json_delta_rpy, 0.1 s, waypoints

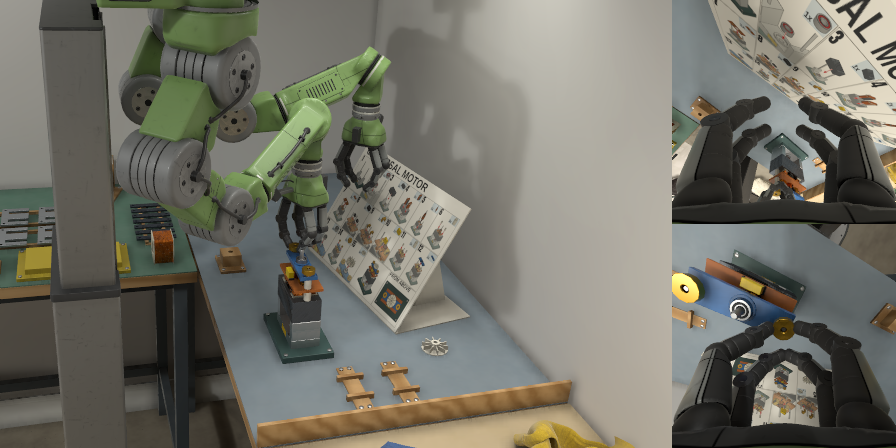R 298 24 987, -1 0 -100, -45 89 0, 18, tips 19 -17 145, 18 17 146, -18 6 145, -18 -3 145. L 475 200 1040, 0 0 -100, 73 -68 0, 30, tips 19 23 147, 18 -23 147, -18 -23 147, -18 23 147. Base. Camera -103 -1388 1703, 29 86 -42, 96 -29 7

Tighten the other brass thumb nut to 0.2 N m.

{"right": {"position": {"x": 0.8, "y": -1.9, "z": 0.5}, "rotation": {"roll": 0.1, "pitch": 0.1, "yaw": -9.3}, "grip": 0.03, "thumb": {"thumb_x": 0.0, "thumb_y": 29.6, "thumb_z": -16.5}, "index": {"index_x": 0.0, "index_y": -43.4, "index_z": -28.7}, "middle": {"middle_x": 0.0, "middle_y": -39.3, "middle_z": -31.2}, "ring": {"ring_x": 0.0, "ring_y": 40.0, "ring_z": -32.0}}, "left": {"position": {"x": 0.4, "y": -0.1, "z": -0.2}, "rotation": {"roll": 0.3, "pitch": 0.2, "yaw": 0.3}, "index": {"index_x": 0.0, "index_y": 0.3, "index_z": -0.1}, "middle": {"middle_x": 0.0, "middle_y": 0.6, "middle_z": 0.1}, "ring": {"ring_x": 0.0, "ring_y": -0.9, "ring_z": -0.1}}, "base": {"forward": 0.4, "left": 0.0, "turn_left": 0.0}}
